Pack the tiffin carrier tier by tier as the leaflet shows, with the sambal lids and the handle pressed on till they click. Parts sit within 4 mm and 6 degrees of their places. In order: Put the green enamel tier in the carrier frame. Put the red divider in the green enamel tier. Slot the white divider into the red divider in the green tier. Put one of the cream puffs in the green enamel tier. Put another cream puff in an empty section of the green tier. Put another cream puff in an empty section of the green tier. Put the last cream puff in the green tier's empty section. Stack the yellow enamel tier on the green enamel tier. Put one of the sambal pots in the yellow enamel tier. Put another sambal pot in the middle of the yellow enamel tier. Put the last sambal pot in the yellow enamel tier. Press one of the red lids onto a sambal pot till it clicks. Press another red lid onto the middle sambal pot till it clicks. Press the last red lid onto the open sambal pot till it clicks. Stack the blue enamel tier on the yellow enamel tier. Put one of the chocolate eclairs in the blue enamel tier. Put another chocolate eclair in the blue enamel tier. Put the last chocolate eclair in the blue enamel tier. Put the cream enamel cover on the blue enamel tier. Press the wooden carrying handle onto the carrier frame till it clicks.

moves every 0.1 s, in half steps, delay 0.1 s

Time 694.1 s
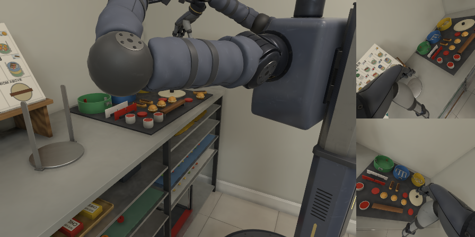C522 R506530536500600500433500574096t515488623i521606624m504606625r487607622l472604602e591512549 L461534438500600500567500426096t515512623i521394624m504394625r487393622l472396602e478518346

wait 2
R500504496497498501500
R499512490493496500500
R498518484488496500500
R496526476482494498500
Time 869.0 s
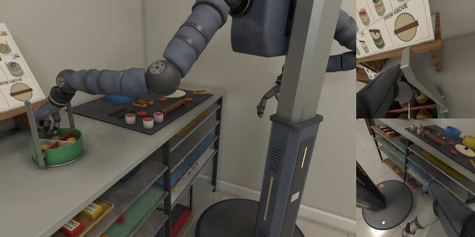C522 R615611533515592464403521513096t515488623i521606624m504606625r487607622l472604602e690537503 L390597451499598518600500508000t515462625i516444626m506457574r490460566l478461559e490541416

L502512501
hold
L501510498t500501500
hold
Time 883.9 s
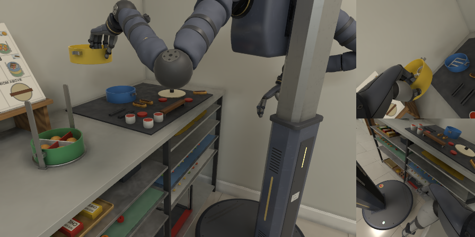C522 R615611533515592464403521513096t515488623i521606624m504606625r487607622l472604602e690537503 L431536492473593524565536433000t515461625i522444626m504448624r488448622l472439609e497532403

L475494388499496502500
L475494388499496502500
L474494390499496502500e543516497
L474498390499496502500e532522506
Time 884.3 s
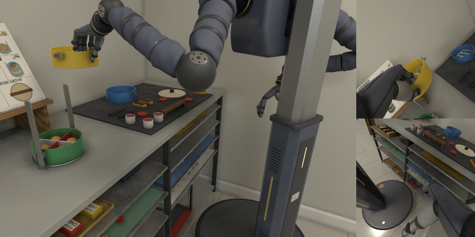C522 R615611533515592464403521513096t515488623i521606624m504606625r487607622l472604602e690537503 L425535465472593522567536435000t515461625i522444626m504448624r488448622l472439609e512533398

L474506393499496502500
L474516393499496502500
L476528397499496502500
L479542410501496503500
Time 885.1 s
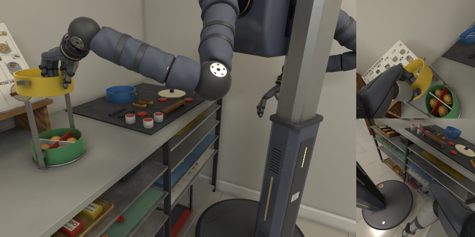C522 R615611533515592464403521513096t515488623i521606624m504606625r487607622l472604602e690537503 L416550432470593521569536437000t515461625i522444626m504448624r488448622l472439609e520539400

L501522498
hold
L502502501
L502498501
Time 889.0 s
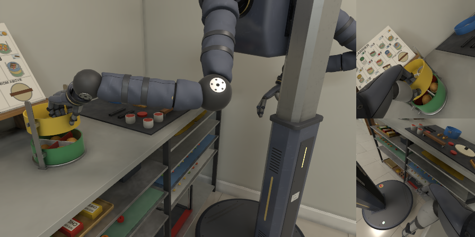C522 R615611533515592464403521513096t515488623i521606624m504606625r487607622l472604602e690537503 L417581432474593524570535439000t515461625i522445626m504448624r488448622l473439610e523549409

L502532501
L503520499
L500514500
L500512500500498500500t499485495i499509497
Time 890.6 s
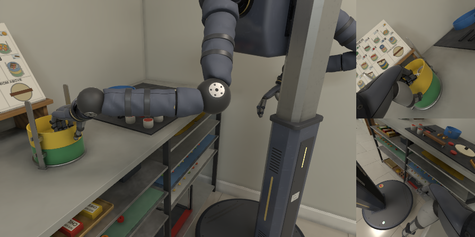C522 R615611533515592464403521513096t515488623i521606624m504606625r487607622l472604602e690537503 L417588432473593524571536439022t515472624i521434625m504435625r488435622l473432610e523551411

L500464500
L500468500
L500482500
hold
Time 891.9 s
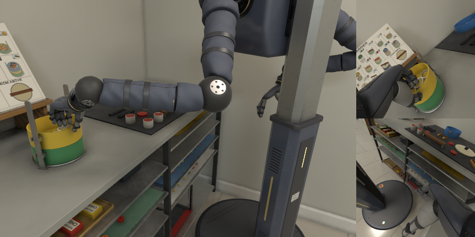C522 R615611533515592464403521513096t515488623i521606624m504606625r487607622l472604602e690537503 L417581432473593524571536439023t515472625i521432626m504435625r488435622l473432610e523549409

Lt500533499i495467498m502520462r502526465l506525480
Lt501530497i496473496m501510464r502519456l506525463
Lm501501477r501504467l504513459
Lm501500488l500502476
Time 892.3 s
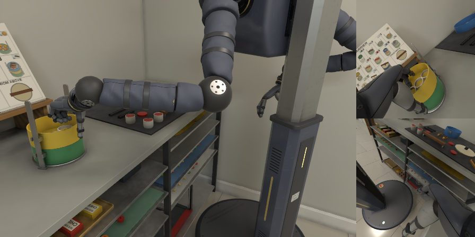C522 R615611533515592464403521513096t515488623i521606624m504606625r487607622l472604602e690537503 L417581432473593524571536439069t515510624i516396624m506456580r490461573l479462572e523549409

Lr500500495l500500491
Lm500501497r500501496l500500498
Lr500500498l500500498
Lr500500498l500500498
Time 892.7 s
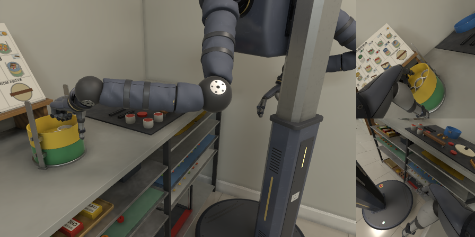C522 R615611533515592464403521513096t515488623i521606624m504606625r487607622l472604602e690537503 L417581432473593524571536439071t515512623i516396624m506457575r490460568l479461562e523549409

Lr500500499l500500498
Lr500500499
hold
R500492500e500492500 L500492500e499488497
R500478500e500478500 L500478500e499474497
R500462500e500462500 L500462500e499462497
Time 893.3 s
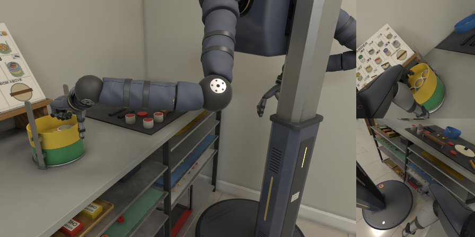C522 R615609533515592464403521513096t515488623i521606624m504606625r487607622l472604602e690534503 L417579432473594523571535439071t515512623i516396624m506457575r490460566l478461560e523547408

R500450500e502456501 L499450502e499456497
R500448500e503454499 L500446500e498454496
R500454500e502456501 L500452500e499456497
R500458500e500458500 L500458500e500458500
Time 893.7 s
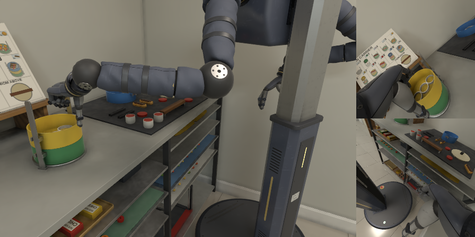C522 R615598533515592464403521513096t515488623i521606624m504606625r487607622l472604602e690525503 L417568432473593523571536439071t515512623i516396624m506457575r490460566l478461560e523537408

R500466500e497462501 L502468501e501460503
R500482500e496472500 L502482501e500472504
hold
hold
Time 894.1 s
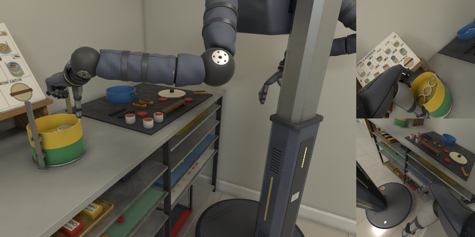C522 R615594533515592464403521513096t515488623i521606624m504606625r487607622l472604602e690519503 L417564433473593524571535439071t515512623i516396624m506457575r490460566l478461560e523531409

hold
hold
hold
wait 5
L506498516497498501500t500486501i500508501
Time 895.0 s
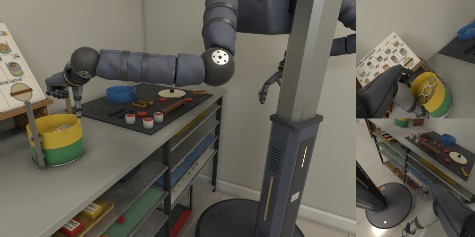C522 R615594533515592464403521513096t515488623i521606624m504606625r487607622l472604602e690519503 L417564433473593524571535439071t515512623i516396624m506457575r490460566l478461560e523531408

L515498536494494498500t500483501i500512501
L525498557489490498500t500485501i500511500
L532498576485486497500t500487500i500506498
L540496593483484496500t500493500i500509499e531524525
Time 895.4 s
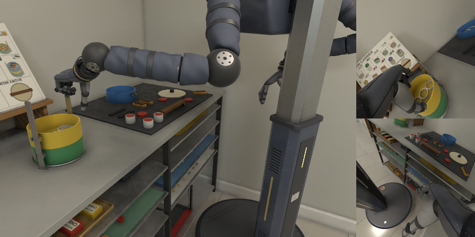C522 R615594533515592464403521513096t515488623i521606624m504606625r487607622l472604602e690519503 L420564441473595517575531441047t515495624i516410626m506457575r490460566l478461560e527532409

L544494602483482496500t500495500i500506500e525540547
L542496604481480497500t500498500i500506500e514550566
L542496604479480496500t500495500i500504500m500500499r500500499e506552580
L542496604480482494500t500499500i500502500m500500499e490540570
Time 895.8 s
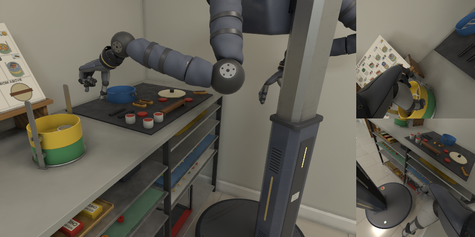C522 R615593533515592464403521513096t515488623i521606624m504606625r487607622l472604602e690519503 L431563465475597498584520449035t515487624i516418625m506457574r490460566l478461560e533543422

L541498603480482494500t500494500i500507500l500500499e476528556
L539506602480482494500t500501500i499500500m500500501l501500500e462520544
L540514600481484492500t500502500e463524562
L540528597481484492500r500500501e465524565
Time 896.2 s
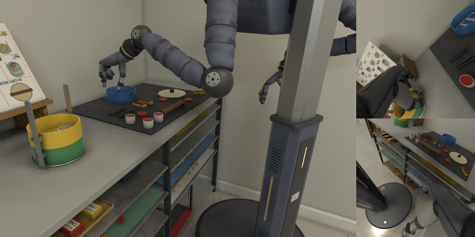C522 R615593533515592464403521513096t515488623i521606624m504606625r487607622l472604602e690519503 L439564484480596483590511458031t515485624i515421625m506457574r490460566l479461559e528547431

L538544592484486492500e469518563
L531562577485488493500e473510545
L525578561489492495500e480506530
L516582539492494497500e497504519
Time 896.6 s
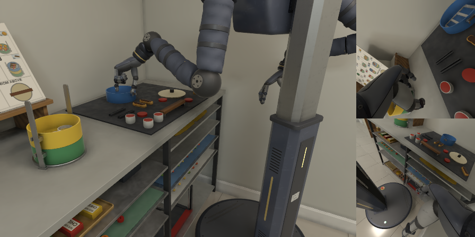C522 R615594533515592464403521513096t515488623i521606624m504606625r487607622l472604602e690519503 L447577503488594469594501467035t515488624i515419625m506457575r490460566l479461560e521551445

L509574520e508504513
L505556508
L503538502
L500518500
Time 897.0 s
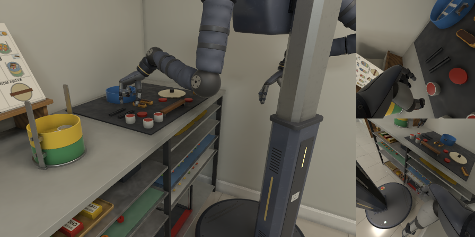C522 R615594533515592464403521513096t515488623i521606624m504606625r487607622l472604602e690519503 L448589505489594468595500468035t515488624i515419625m506457575r490460566l479461560e523551447

hold
hold
hold
hold
L500516500
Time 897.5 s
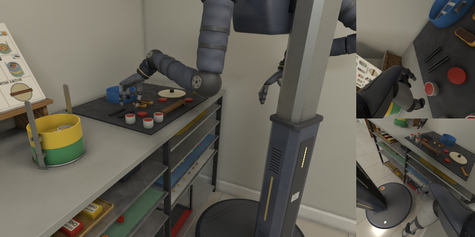C522 R615594533515592464403521513096t515488623i521606624m504606625r487607622l472604602e690519503 L448590505489594468595500468035t515488624i515419625m506457575r490460566l479461560e523551447

L500534500498500499500e492498495
L500550500e490498493
L500554500e487496491
L502548501e492498495
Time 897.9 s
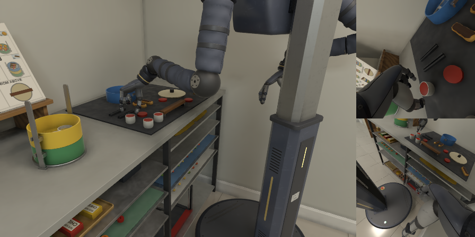C522 R615593533515592464403521513096t515488623i521606624m504606625r487607622l472604602e690519503 L448599505489594467595500468035t515488624i515419625m506457575r490460566l479461560e521551446

L501532498e497498498
L500516500
hold
hold
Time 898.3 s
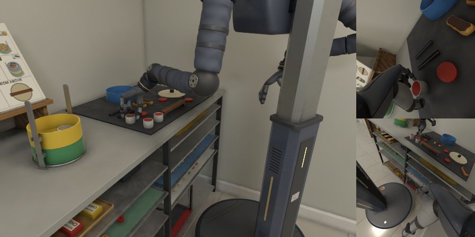C522 R615594533515592464403521513096t515488623i521606624m504606625r487607622l472604602e690519503 L448604505489594467595500468035t515488624i515419625m506457575r490460566l479461560e521551445

Lt500495500i501504500
Lt500494500i501505500
Li500505500
Lt500496500i500505500
Lt500496500i500504500
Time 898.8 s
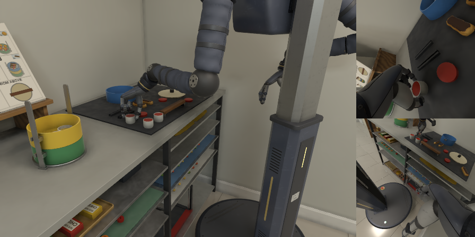C522 R615594533515592464403521513096t515488623i521606624m504606625r487607622l472604602e690519503 L448604505489594467595500468027t515482624i515424625m506457575r490460566l479461560e521551445

Li500504500
Lt499500500i500501500
Lt500496499i500505499m500500498r500499498l500500499
L500498500t500493499i500507499m500500497r500500497l500500497
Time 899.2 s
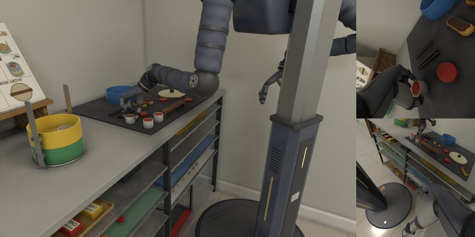C522 R615594533515592464403521513096t515488623i521606624m504606625r487607622l472604602e690519503 L448604505489594467595500468024t515481624i515427625m506457574r490460566l479461559e521551445

L500488500t501492499m500500497r500500497
L500478500i501507499m500500497r500500497l501500497
L500466500m500500497r500500497
L500458500t500493499m500500497r500500497l500500498
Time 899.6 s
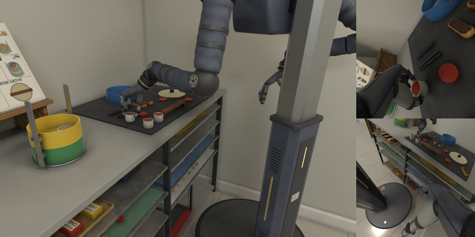C522 R615594533515592464403521513096t515488623i521606624m504606625r487607622l472604602e690519503 L448599505489594467595500468023t515480624i515427625m506457570r490460562l479461556e520551445

L500456500m500500497r500500497l500500498
L500460500
L500470500m500500497r500499498l500499498
L500480500
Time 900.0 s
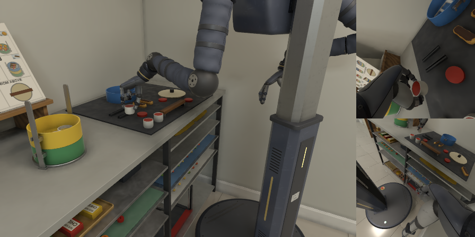C522 R615594533515592464403521513096t515488623i521606624m504606625r487607622l472604602e690519503 L448591505489594467595500468023t515480624i515427625m506456567r491460559l479460553e520551445

L500490500
Lm500499499r499499499l500499499
hold
hold
L498484499
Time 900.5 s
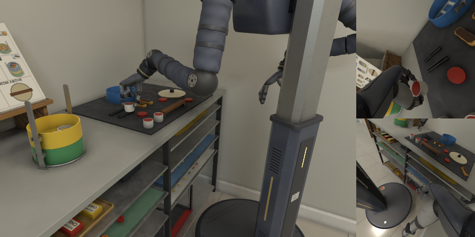C522 R615594533515592464403521513096t515488623i521606624m504606625r487607622l472604602e690519503 L448590505489594467595500468023t515480624i515427625m506456565r490459557l478459552e519550445

L498464496
L496444488
L494434472e483492479
L489434447
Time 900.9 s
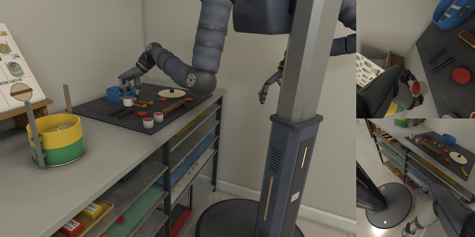C522 R615594533515592464403521513096t515488623i521606624m504606625r487607622l472604602e690519503 L448581504489594467595500468023t515480624i515427625m506456565r490459557l478459552e518550444

L482442424
L477462407501498498500
L474480400
L473492399
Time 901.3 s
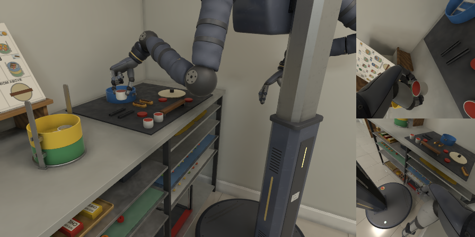C522 R615593533515592464403521513096t515488623i521606624m504606625r487607622l472604602e690519503 L444571487490594468595500468023t515480624i515427625m506456565r490459557l478459552e517546433

L468498398
L461502401
L454502406
L443502411e493466455
